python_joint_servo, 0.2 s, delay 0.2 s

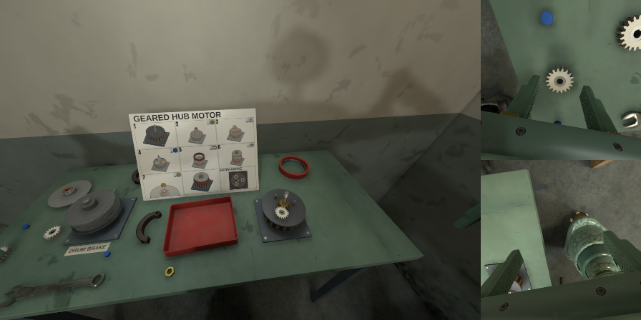R joints 131 85 -94 134 -122 139 -113, 318 -356 234, 0 -1 -100, -92 -38 1, 110. L joints 141 119 -120 86 112 -120 7, 229 688 36, -2 -1 -100, -9 -100 1, 56. Torso joints 279. Base. Camera 174 14 484, 76 13 -64, 17 -99 0
right.servo_j([2.291, 1.486, -1.638, 2.335, -2.124, 2.419, -1.981])
right.gripper.move(0.110)
left.servo_j([2.464, 2.078, -2.087, 1.505, 1.947, -2.097, 0.121])
left.gripper.move(0.056)
torso.move(0.279)
base.move(0.000, 0.000, 0.000)

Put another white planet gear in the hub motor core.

right.servo_j([2.297, 1.484, -1.635, 2.333, -2.125, 2.428, -1.985])
left.servo_j([2.518, 2.097, -2.161, 1.479, 1.876, -2.029, 0.085])
torso.move(0.277)
